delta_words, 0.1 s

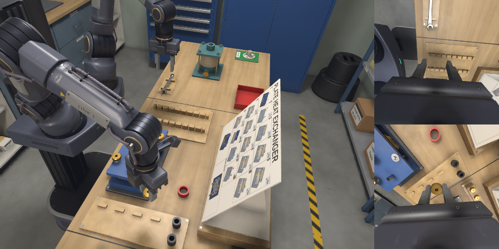R -81 613 396, 0 100 0, 71 0 -71, 29. L -69 553 953, 0 100 0, 97 0 -24, 50. Base. Camera 756, 3 67 74, 100 -4 0

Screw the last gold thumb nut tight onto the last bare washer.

R left 5 away 34 ccw 27 close 29 L tipaway 0 B500500500
